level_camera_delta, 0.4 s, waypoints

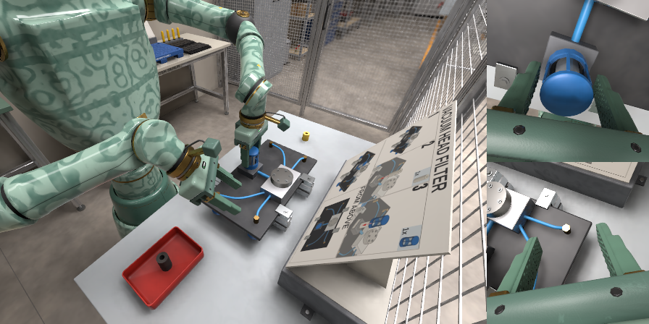R -15 388 306, 70 71 -1, -1 -1 -100, 60. L 27 443 502, 0 100 0, -51 0 -86, 58. Camera 568, 1 68 73, 100 -1 0

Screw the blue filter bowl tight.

R500500500 L500499500500510500476
